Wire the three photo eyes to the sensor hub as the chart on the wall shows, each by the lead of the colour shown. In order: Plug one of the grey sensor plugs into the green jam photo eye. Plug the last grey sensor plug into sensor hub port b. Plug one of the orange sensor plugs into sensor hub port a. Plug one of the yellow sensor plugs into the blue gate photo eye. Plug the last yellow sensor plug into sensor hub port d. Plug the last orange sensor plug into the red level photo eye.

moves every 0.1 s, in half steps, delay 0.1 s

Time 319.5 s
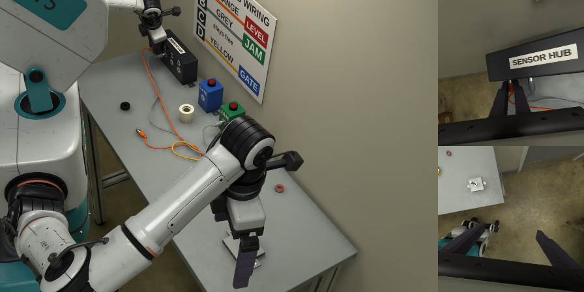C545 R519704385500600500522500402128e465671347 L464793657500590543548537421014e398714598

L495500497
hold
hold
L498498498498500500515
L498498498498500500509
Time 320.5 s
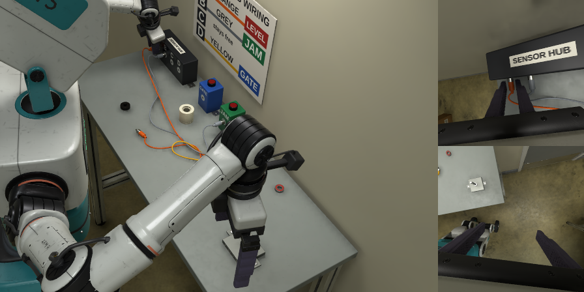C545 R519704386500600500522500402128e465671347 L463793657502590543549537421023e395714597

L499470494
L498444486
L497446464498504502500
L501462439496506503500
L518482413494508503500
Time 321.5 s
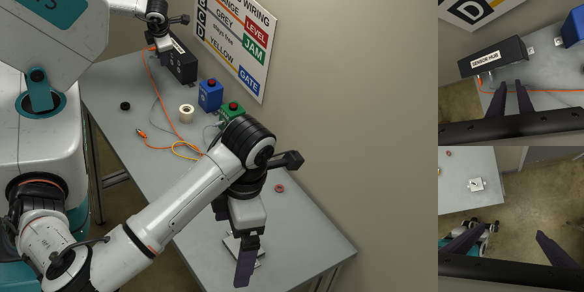C545 R519704386500600500522500402128e465671347 L475781621504593536537532413023e395713597

L565502388486516502500e570478496
L565500388488516502500e572486496
L567500387488516502500e576492491
L565504388488518502500e583488484
L565502390488518500500e578486481
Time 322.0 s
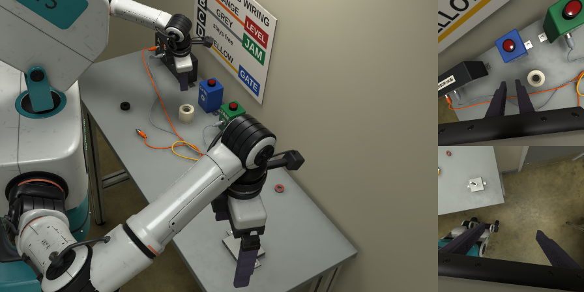C545 R519704386500600500522500402128e465671347 L494781590507597524522522405023e416709597

L567500387488518500500
L567500387488518500500
L565500388488516500500
L565500388488516498500
L565500390490516497500e574498453
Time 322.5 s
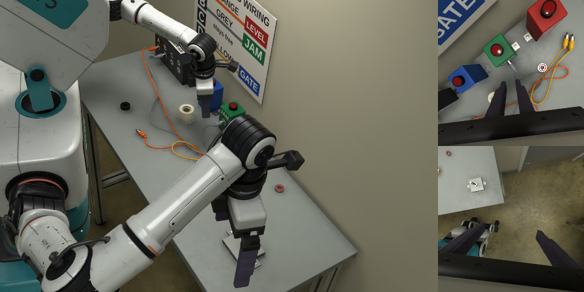C545 R519704386500600500522500402128e464671347 L513781559509599512506512401023e439707589

L565500390490516497500e575496445
L569500391490516497500
L572500399492514497500
L572502409493512497500
L563516430493508497500
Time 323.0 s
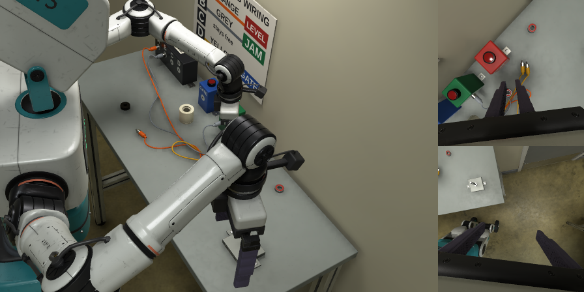C545 R519704386500600500522500402128e465671347 L532782529512599502492503400023e461708573

L550532454495506497500
L531546479497506496500
L515550494497504496500
L504534499
hold
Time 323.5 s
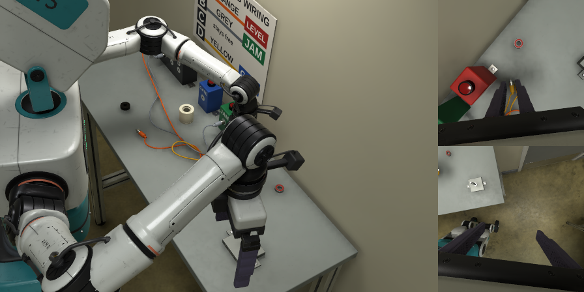C545 R519704386500600500522500402128e465671347 L542792520513599498486500401023e470714561

hold
hold
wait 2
L500498502
hold
hold
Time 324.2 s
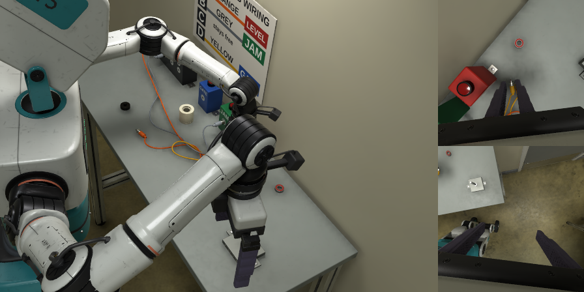C545 R519704386500600500522500402128e465671347 L542792521514599498487500401023e469715561

hold
L518520495500504500500
L531540493500506500500
L523552495500504500500
L508550499
